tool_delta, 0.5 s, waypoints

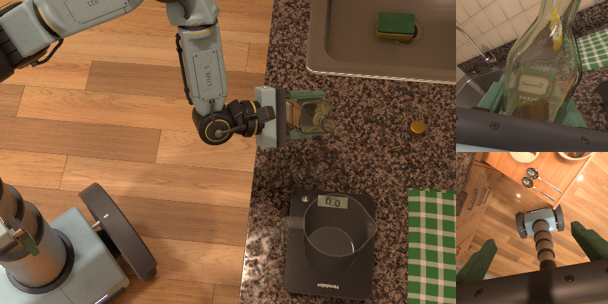R -363 892 272, 0 100 0, -79 0 -62, 110. L 119 1142 656, 96 23 19, 0 63 -78, 62. Camera 1314, -4 89 45, 100 5 0

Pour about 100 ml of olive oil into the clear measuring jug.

R499500500 L528529506484499542490
